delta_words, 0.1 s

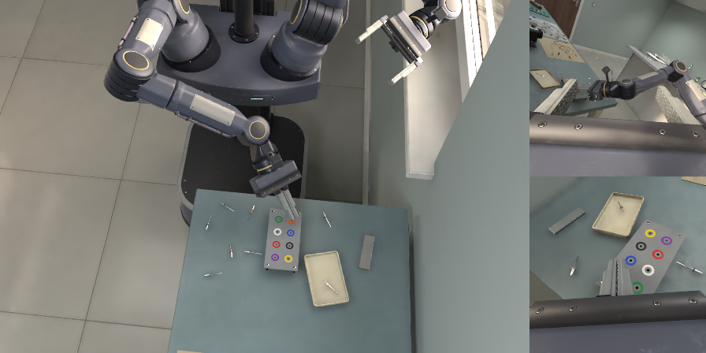R 93 1343 699, 44 57 -69, -85 0 -53, 1. L 280 1078 962, -74 7 -67, -63 -41 66, 110. Camera 1396, 2 86 51, 100 -2 0

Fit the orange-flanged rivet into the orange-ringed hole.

R down 4 close 1 L right 0 tipaway 0
